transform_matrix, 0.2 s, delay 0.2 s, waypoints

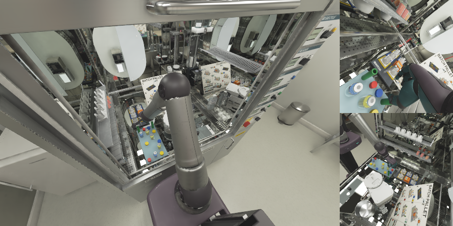R 614 51 104, 14 -18 -97, 96 26 9, 28, tips 15 17 124, 15 77 125, 7 44 74, -10 41 64, -22 39 59. Base. Camera 16 120 784, 63 -29 -72, -42 -91 0
matrix: -0.241 0.961 0.138 0.614 0.947 0.264 -0.182 0.051 -0.211 0.087 -0.974 0.104; gripper: 0.028; thumb: 0.015 0.017 0.124; index: 0.015 0.077 0.125; middle: 0.007 0.044 0.074; ring: -0.010 0.041 0.064; little: -0.022 0.039 0.059
base: 0.000 0.000 0.000

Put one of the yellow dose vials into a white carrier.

matrix: -0.435 0.877 0.205 0.514 0.803 0.481 -0.352 0.044 -0.407 0.012 -0.913 0.098; gripper: 0.027; index: 0.015 0.076 0.125; middle: 0.007 0.044 0.073; ring: -0.010 0.041 0.065; little: -0.021 0.039 0.058
base: 0.000 -0.001 0.000
